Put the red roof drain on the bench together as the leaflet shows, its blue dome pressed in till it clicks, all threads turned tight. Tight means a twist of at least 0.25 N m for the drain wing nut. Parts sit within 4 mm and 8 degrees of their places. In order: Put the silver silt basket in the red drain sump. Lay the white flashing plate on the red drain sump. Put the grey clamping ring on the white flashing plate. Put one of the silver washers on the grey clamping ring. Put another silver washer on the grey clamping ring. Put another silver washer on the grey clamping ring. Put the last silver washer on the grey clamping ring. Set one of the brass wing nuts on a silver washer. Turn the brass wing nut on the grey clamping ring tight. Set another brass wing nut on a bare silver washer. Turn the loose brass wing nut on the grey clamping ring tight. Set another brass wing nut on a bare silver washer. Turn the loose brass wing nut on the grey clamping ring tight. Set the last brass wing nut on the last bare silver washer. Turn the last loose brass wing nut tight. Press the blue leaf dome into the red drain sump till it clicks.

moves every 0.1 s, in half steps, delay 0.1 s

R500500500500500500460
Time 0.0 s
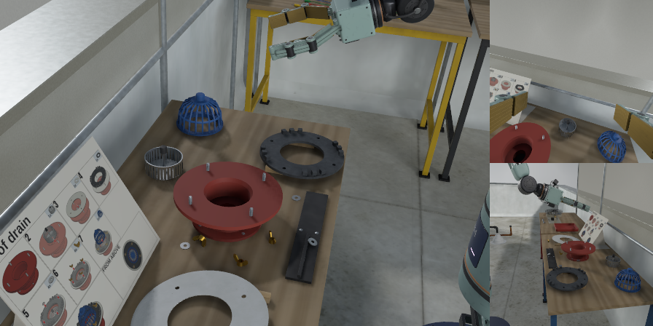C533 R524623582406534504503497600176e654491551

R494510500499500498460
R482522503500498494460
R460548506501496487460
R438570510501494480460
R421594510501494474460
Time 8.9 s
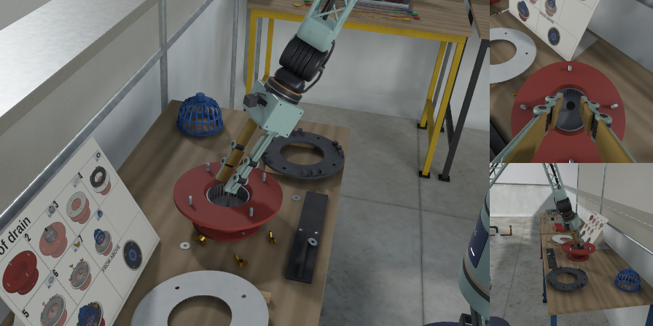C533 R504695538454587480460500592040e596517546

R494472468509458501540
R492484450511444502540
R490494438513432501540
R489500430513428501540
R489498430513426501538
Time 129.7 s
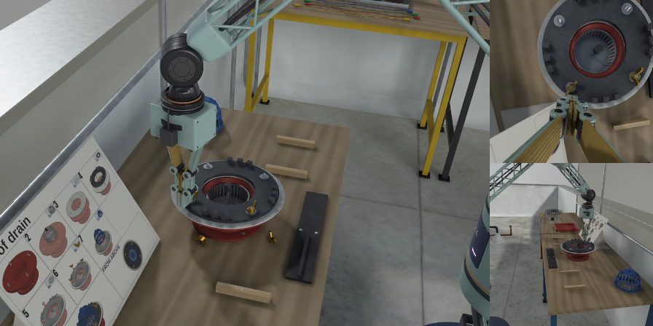C533 R476696518501600500585499447000e571540522

R499500566499522503500
R528500564499522503500
R552500543501522502500
R554498519501518502500
R532496505
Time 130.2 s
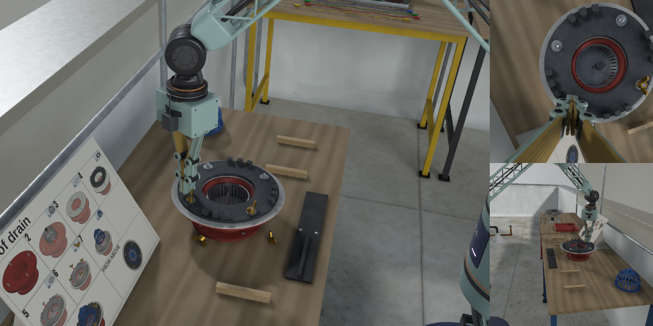C533 R480696531500600499572500431000e572540530

R510490505
R497476503
R498468501
R500476500
hold
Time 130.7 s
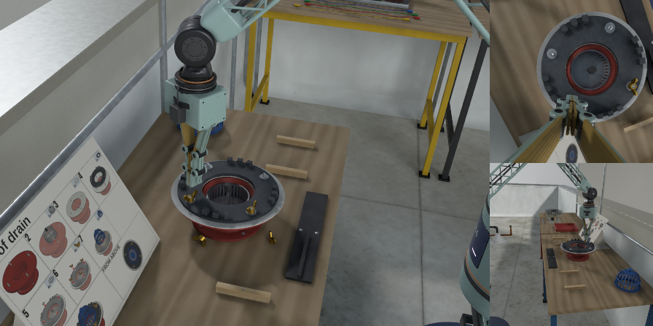C533 R482691531499600500571500429000e576535531

hold
hold
R500502487500500500526
R497502475
R493504464
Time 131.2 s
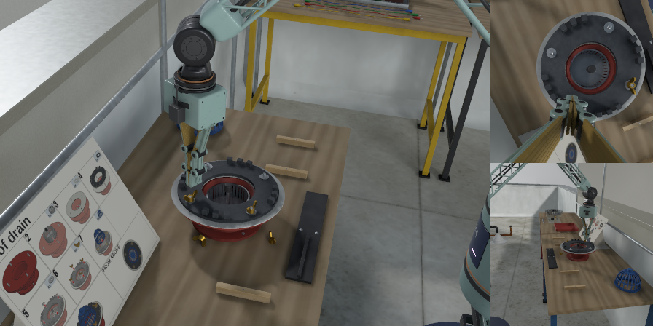C533 R482691530499600499571500429000e576535530

R489502466
R491502476
hold
R500500500
hold
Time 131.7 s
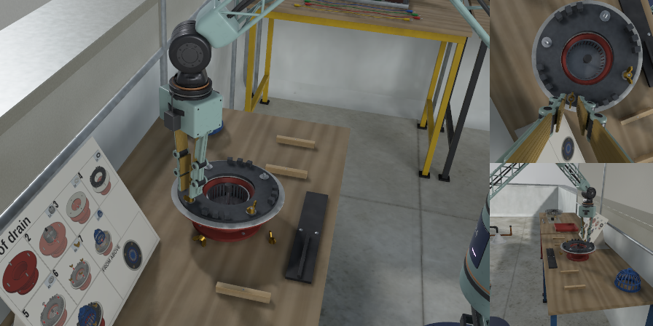C533 R481692524500600500571500429026e575536527

hold
R500506500
R501512502
R501516502
R501514502
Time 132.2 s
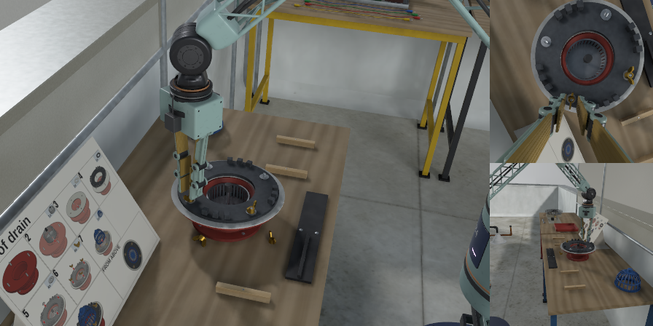C533 R481693524500600500571500429026e575536527

R503508501
hold
hold
R498500501500500500474
hold
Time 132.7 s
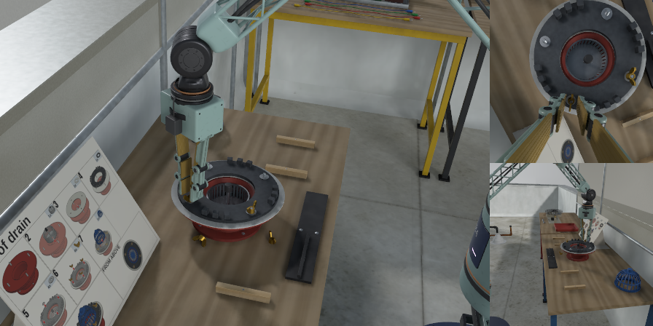C533 R481695524499600500571500429026e574537527

R500500500
hold
hold
hold
hold
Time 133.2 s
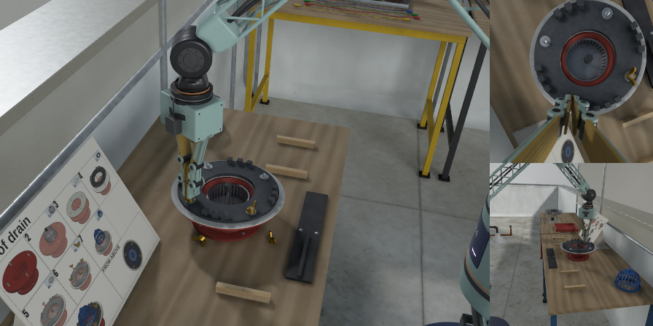C533 R481695524500600500571500429003e574537527

hold
R500500500500506500500
R500500500500534500500
R500500500500566500500
R500500500500584500500
R500500500500586500500
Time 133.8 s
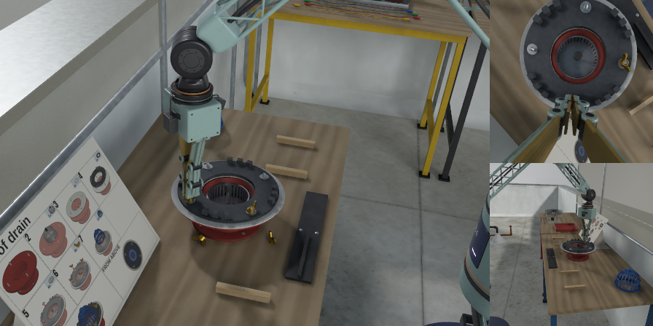C533 R481695524499600500546500411003e574537527

R498500501500586500500
R498500501500586500500
R498500501500586500500
R498500501500582500500
R499500503500572500500
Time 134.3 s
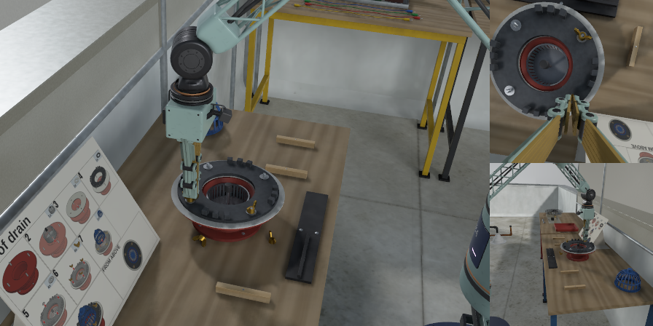C533 R481695524499600500471500404003e574537527

R499500503498558501500
R499500503500534500500
R499500503500514500500
hold
hold
